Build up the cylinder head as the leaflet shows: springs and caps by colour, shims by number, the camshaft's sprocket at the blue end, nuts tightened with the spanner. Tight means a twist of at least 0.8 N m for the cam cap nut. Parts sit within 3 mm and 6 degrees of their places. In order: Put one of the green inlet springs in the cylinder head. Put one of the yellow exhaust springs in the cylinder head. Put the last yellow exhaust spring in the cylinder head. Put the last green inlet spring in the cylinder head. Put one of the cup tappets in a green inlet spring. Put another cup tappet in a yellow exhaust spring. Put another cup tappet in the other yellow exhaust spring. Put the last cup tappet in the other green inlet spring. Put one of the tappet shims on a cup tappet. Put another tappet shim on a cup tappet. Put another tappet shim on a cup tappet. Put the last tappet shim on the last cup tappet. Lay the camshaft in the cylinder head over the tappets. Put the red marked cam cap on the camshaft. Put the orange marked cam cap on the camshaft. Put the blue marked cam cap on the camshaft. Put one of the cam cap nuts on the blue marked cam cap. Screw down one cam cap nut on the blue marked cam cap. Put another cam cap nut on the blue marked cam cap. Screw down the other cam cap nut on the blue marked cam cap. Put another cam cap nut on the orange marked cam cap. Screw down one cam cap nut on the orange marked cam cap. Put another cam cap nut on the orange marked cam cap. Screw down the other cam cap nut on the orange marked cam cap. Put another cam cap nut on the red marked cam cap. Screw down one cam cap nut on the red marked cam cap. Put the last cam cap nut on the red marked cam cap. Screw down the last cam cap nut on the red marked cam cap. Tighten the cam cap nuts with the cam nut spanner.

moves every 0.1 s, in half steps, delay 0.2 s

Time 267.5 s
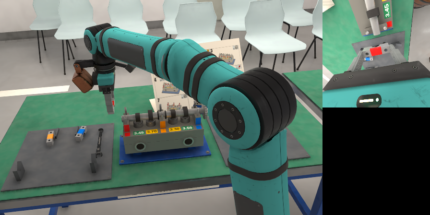C533 R457635463499600500510500400072

R524512496
hold
hold
hold
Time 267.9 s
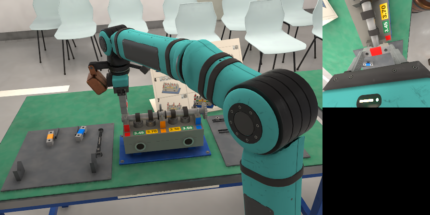C533 R464637463500600500510500400072

R500504498
R500514498
R502522498
R502522498
R502520498
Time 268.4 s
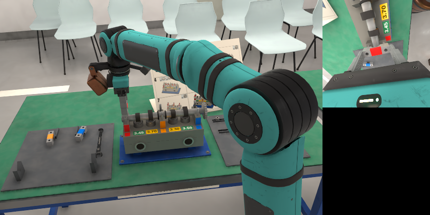C533 R463639463500600500510500400072

R502518498
R502518498
R502516498
R500510498
